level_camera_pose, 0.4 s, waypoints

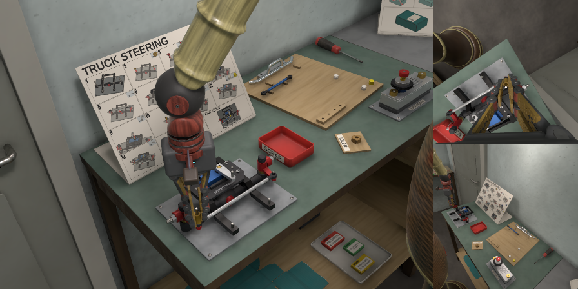R -86 656 636, 0 100 0, -99 0 -16, 11. Base. Camera 1621, -4 61 79, 100 7 0
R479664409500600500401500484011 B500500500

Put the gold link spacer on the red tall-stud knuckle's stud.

R479663409501600500401501484018 B501500500
